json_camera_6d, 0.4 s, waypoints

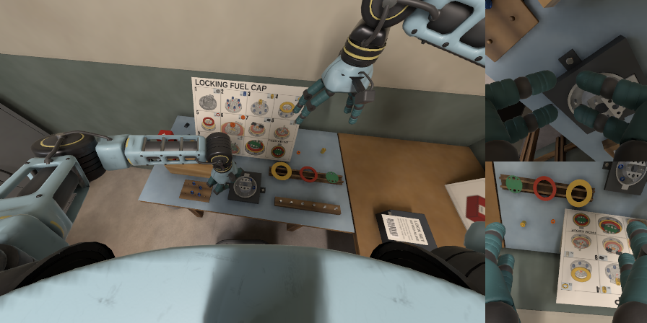R 204 -118 412, 0 50 87, -100 0 0, 112, tips 19 -66 131, 19 66 131, -19 66 131, -19 -66 131. L -60 78 623, 1 50 87, 72 -60 34, 15, tips 19 16 109, 19 -16 109, -19 -15 109, -19 15 109. Base. Head 0 60. Camera 635, 0 -50 -87
{"right": {"position": [0.204, -0.118, 0.412], "rotation": [0.001, 0.866, -0.500, -1.000, 0.000, -0.001], "gripper": 0.112, "thumb": [0.019, -0.066, 0.131], "index": [0.019, 0.066, 0.131], "middle": [-0.019, 0.066, 0.131], "ring": [-0.019, -0.066, 0.131]}, "left": {"position": [-0.060, 0.078, 0.623], "rotation": [-0.694, -0.622, 0.364, 0.720, -0.605, 0.340], "gripper": 0.015, "thumb": [0.019, 0.016, 0.109], "index": [0.019, -0.016, 0.109], "middle": [-0.019, -0.015, 0.109], "ring": [-0.019, 0.015, 0.109]}, "base": [0.000, 0.000, 0.000], "head": [-0.001, 1.046]}

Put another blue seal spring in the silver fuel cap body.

{"right": {"position": [0.204, -0.118, 0.412], "rotation": [0.001, 0.866, -0.500, -1.000, 0.001, 0.000], "gripper": 0.112, "thumb": [0.019, -0.066, 0.131], "index": [0.019, 0.066, 0.131], "middle": [-0.019, 0.066, 0.131], "ring": [-0.019, -0.066, 0.131]}, "left": {"position": [-0.105, 0.094, 0.614], "rotation": [-0.992, 0.108, -0.060, -0.123, -0.862, 0.492], "gripper": 0.015, "thumb": [0.019, 0.016, 0.109], "index": [0.019, -0.015, 0.109], "middle": [-0.019, -0.016, 0.110], "ring": [-0.019, 0.016, 0.110]}, "base": [0.000, 0.000, 0.000], "head": [-0.001, 1.046]}
